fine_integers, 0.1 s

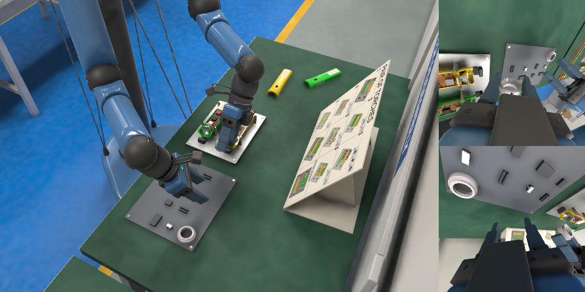R 558 -352 93, 37 41 -83, -71 70 3, 52. L 532 -190 100, -1 -52 -85, 9 -85 52, 47. Base. Camera 943 -801 940, -38 54 -75, 83 56 -2
55828,-35211,9258,-9853,23948,3361,5238,53237,-19018,10018,25904,1159,-468,4724,0,0,0

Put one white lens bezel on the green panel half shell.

56338,-39208,8497,-11636,25674,2069,5238,51346,-18725,9867,26568,-2358,-418,4143,8,-5,-1
